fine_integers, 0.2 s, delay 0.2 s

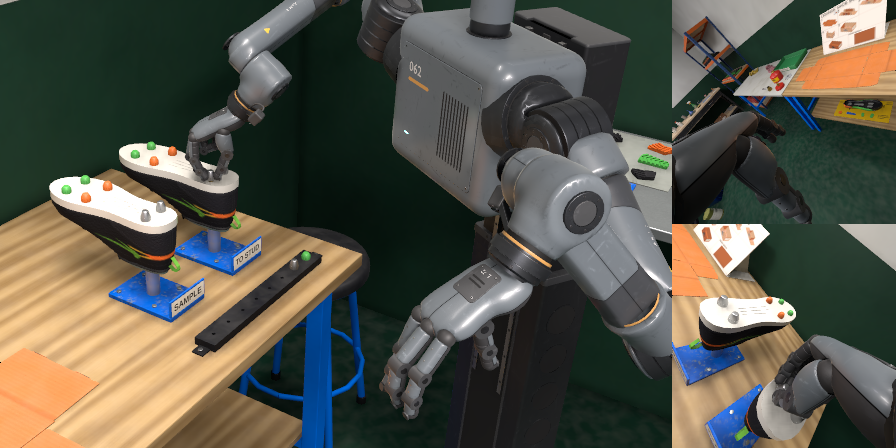R 351 -410 198, 1 0 -100, 84 -54 0, 8, tips 17 33 123, 24 57 124, 6 60 125, -14 43 56. L 412 472 382, 0 0 -100, -100 0 0, 96, tips 17 13 122, 29 -106 123, 6 -107 125, -18 -107 121. Base. Camera 879 1078 978, -42 -77 -49, -89 45 5
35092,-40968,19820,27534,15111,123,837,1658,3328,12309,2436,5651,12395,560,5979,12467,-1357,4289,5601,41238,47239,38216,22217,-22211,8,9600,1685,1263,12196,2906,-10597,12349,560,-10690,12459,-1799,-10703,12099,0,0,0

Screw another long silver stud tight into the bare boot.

35162,-40993,19593,28846,12534,64,0,1651,4245,12001,2440,5402,12316,560,5289,12169,-1347,4293,5593,41281,47217,38221,22217,-22210,1,9600,1685,1263,12196,2906,-10597,12349,560,-10690,12459,-1799,-10703,12099,6,0,-4
